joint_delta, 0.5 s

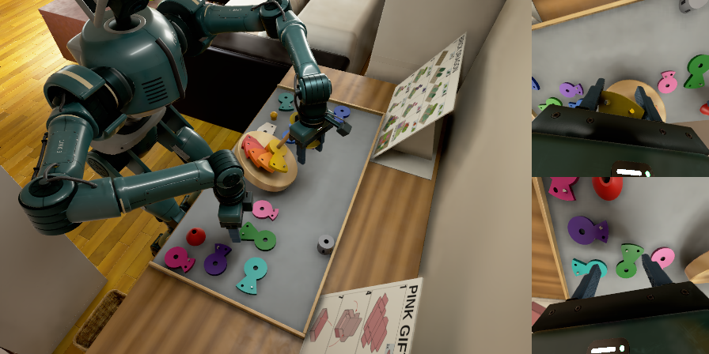R joints 104 53 -107 106 -85 79 -151, 460 -241 839, 5 2 -100, -39 92 0, 73. L joints 105 3 -105 60 -73 86 31, 550 4 897, 4 4 -100, -40 -92 -6, 54. Torso joints 269. Base. Camera 714 -606 1564, -27 57 -78, 90 43 -1

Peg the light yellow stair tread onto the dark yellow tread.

R500499500499500500500500 L537515481620452460600490 B500500500
